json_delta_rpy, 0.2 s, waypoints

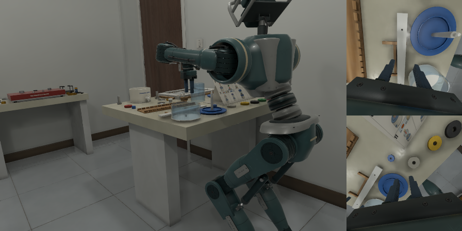R 401 -200 912, 1 0 -100, -65 -76 0, 26. L 486 18 871, 0 0 -100, -98 19 0, 50. Base. Camera -572 1011 1055, 76 -61 -22, -64 -77 -6

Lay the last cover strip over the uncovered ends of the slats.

{"right": {"position": {"x": -0.1, "y": 0.0, "z": 0.0}}, "left": {"position": {"x": 7.7, "y": -35.8, "z": -29.9}, "rotation": {"roll": 0.0, "pitch": -0.3, "yaw": 7.1}}, "base": {"forward": -0.2, "left": 0.1, "turn_left": 0.0}}
